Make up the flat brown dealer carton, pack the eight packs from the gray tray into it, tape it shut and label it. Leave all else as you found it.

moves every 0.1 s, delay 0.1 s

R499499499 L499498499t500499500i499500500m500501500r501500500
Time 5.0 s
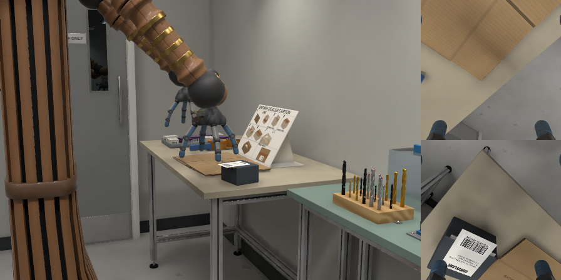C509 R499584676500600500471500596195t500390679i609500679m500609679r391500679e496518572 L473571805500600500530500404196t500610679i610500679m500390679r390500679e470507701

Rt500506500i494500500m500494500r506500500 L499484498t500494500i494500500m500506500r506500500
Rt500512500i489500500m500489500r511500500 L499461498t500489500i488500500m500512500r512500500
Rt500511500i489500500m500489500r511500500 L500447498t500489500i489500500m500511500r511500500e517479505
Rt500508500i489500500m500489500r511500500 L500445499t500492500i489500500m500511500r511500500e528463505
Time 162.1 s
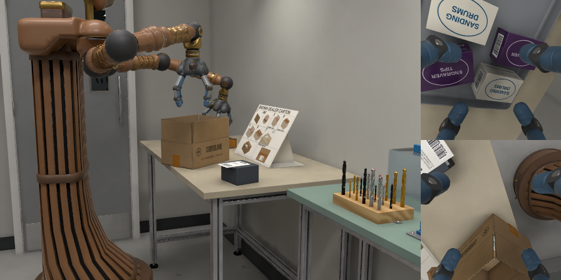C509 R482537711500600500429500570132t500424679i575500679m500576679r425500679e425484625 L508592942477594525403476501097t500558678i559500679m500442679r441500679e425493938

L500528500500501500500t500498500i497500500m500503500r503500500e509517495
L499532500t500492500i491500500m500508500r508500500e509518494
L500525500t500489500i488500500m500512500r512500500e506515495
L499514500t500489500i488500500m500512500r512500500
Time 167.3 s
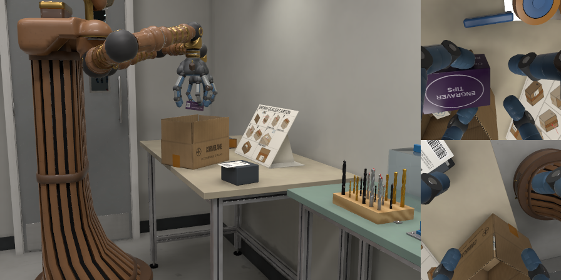C509 R482537710500600500429500570132t500424679i575500679m500576679r425500679e426484625 L488548855505600501532498595066t500541675i544505677m494456677r463500675e421474938

L487485449497529496500e522502485
L487489449497529495500e523503483
L487492448498529495500e525503482
L486495448498528494500e527505478
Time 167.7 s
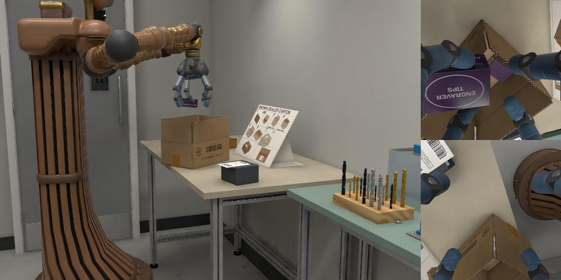C509 R482537710500600500429500570132t500424679i575500679m500576679r425500679e426485625 L483543832511599494570496571066t500541675i544505677m494456677r463500675e430473932

L486497448499528493500e529507475
L486498448499527493500e529505472
L487500448500526494500e530503469
L487505451500521495500e529504467
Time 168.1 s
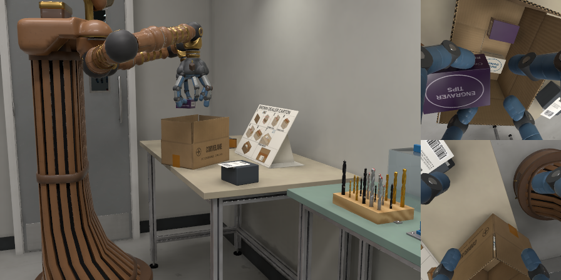C509 R482537710500600500429500570132t500424679i575500679m500576679r425500679e426484625 L478542808517598488593488536066t500541675i544505677m494456677r463500675e443474920

L488511456499516495500e526507467
L490520464499511496500e522512473
L492530473499507498500e519518476
L494540484e514524484
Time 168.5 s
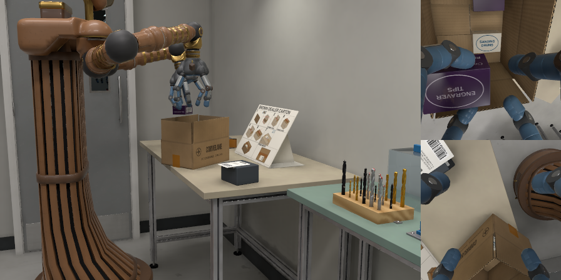C509 R482537710500600500429500570132t500424679i575500679m500576679r425500679e426484625 L473549789520597485597482514066t500541675i544505677m494456677r463500675e455476905

L496547492e510528490
L497552497
L499554501
L499554502
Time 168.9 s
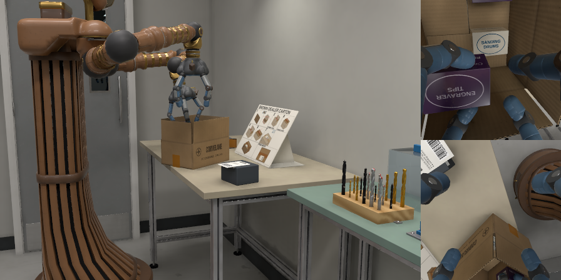C509 R482537710500600500429500570132t500424679i575500679m500576679r425500679e426484625 L472570785520597484598482512066t500541675i544505677m494456677r463500675e460488900

Re502500501 L498553502e502532497
L499548502
L499542503
L499534503
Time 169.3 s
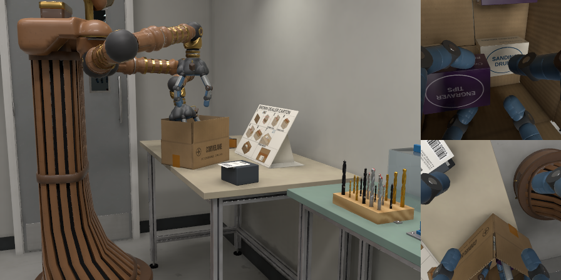C509 R482537710500600500429500570132t500424679i575500679m500576679r425500679e426484625 L472593785520597484598482512066t500541675i544505677m494456677r463500675e461502898

L499527502i492496498m504508498
L499519502t500504501i497496499m504503499r495500501
L499514502t500511503i507496502m504493502r487500504
L499506501t500514503i513496502m504487502r481500504
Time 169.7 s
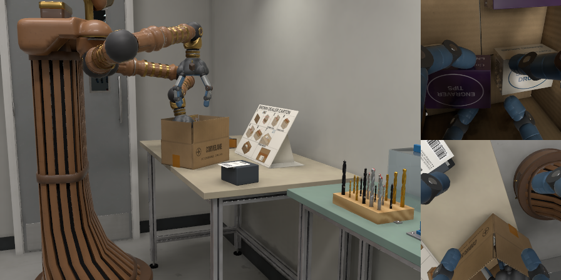C509 R482537710500600500429500570132t500424679i575500679m500576679r425500679e426484625 L472604785520597484598482512069t500544676i544506677m494455677r460500675e461511898

L498502501t500511502i512496502m504488502
Li509496501m504492501
Li503498500m502497500
hold
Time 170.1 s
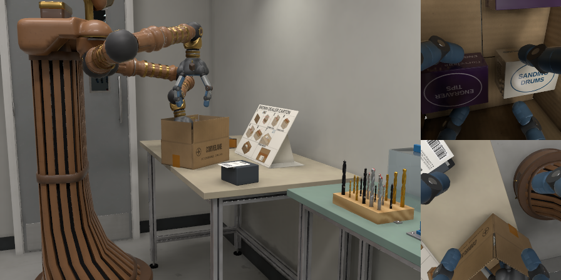C509 R482537710500600500429500570132t500424679i575500679m500576679r425500679e426484625 L472605785520597483598482513095t500557679i557500679m500443679r444500679e460512898

hold
L500499502
hold
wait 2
L499481501t500502500i502500500m500499500r498500500
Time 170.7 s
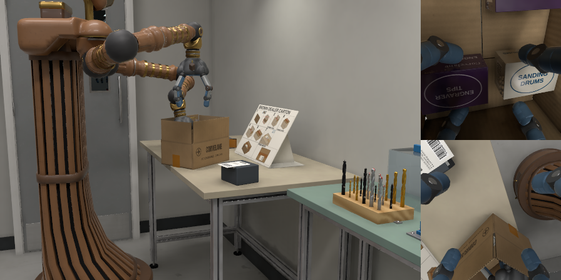C509 R482537710500600500429500570132t500424679i575500679m500576679r425500679e426484625 L473605785520597483598482513095t500557679i557500679m500442679r443500679e460512898

L499461501
L498451501e501468502
L498449500e502464500
L499446500
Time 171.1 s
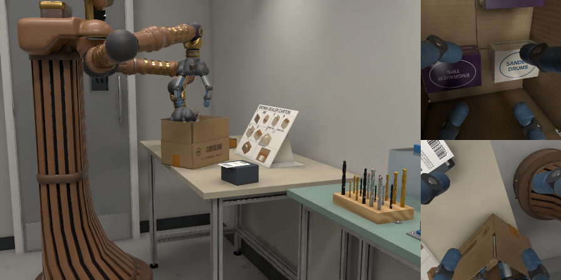C509 R482537710500600500429500570132t500424679i575500679m500576679r425500679e426484625 L473591786520596483597482513097t500559679i559500679m500442679r442500679e460503899

L499445501
L499444502500499501500
L499448506500497501500e494470506
L499453513498493501500e488473514
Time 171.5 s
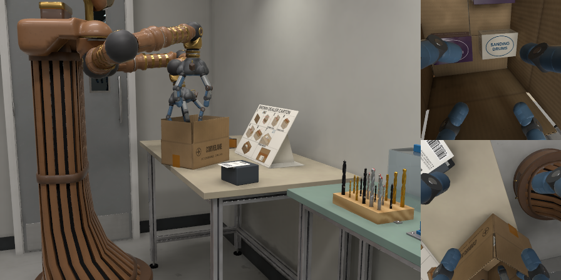C509 R482537710500600500429500570132t500424679i575500679m500576679r425500679e426484625 L472567786520596484597482513098t500559679i559500679m500442679r442500679e459488901

L498459521497488502500
L498469531495481504500
L498478540494476505500
L497489549493472506500e463502545
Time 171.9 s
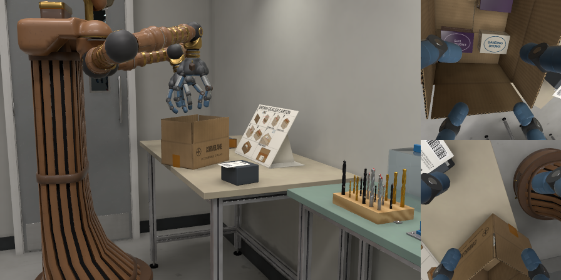C509 R482537710500600500429500570132t500424679i575500679m500576679r425500679e426484625 L472549794521596483594485532098t500559679i559500679m500442679r442500679e452479910

L497496553492469506500
L497500555492469506500
L496504556492469507500e449515543
L497508555492469507500e447515539
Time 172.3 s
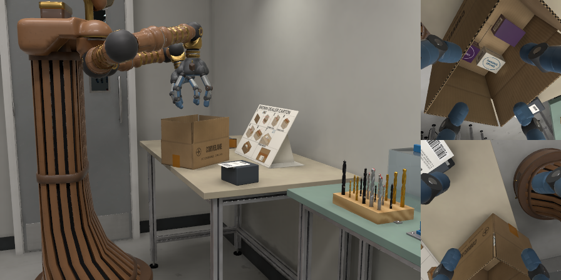C509 R482537710500600500429500570132t500424679i575500679m500576679r425500679e425484625 L471546816521596480571499571098t500559679i559500679m500442679r442500679e433482931

L497510554493469507500e447518535
L497514553493469507500e447521530
L497517552493469507500e447519525
L497519552493469507500e447519521
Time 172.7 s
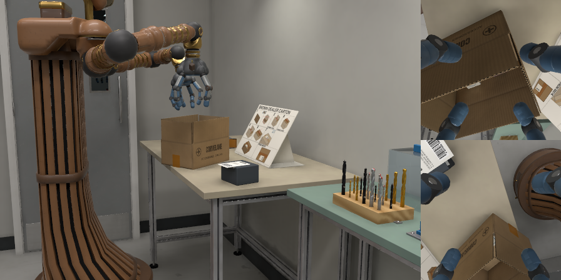C509 R482537710500600500429500570132t500424679i575500679m500576679r425500679e425485625 L471551840520595478529515595098t500559679i559500679m500442679r442500679e408490948

Re504501502 L497520551493469508500e450520516
L497520551493469508500e452521513
L497521551493469507500e455518508
L497521550493470507500e457515506
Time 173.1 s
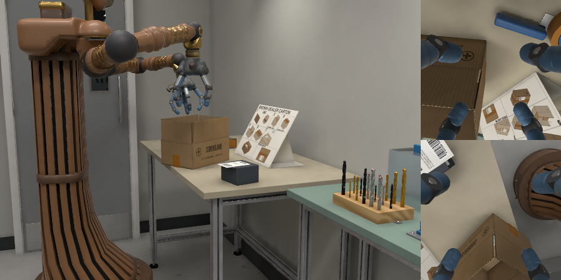C509 R482537710500600500429500570132t500424679i575500679m500576679r425500679e426485625 L470560863520595476480528594098t500559679i559500679m500442679r442500679e384499956

L497521550493470508500
L497523549493469509500
L497525547493469508500
L497528544493470508500e475515498
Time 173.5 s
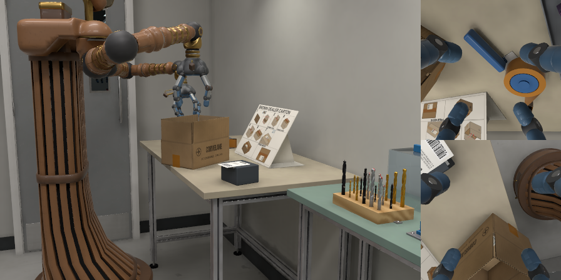C509 R482537711500600500429500570132t500424679i575500679m500576679r425500679e426485625 L469570885520595474436532570098t500559679i559500679m500442679r442500679e366507957

L498532540493470508500e481515497
L498538535493470509500e486521496
L497539529494472508500e488521496
L498524517497483505500e496514497
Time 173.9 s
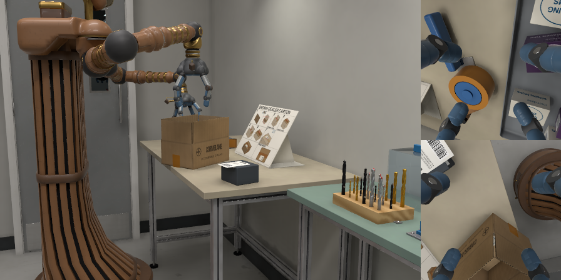C509 R482537711500600500429500570132t500424679i575500679m500576679r425500679e426485625 L468585903519594471408528529098t500559679i559500679m500442679r442500679e355516956

L499507505500494501500e500504499
hold
hold
hold
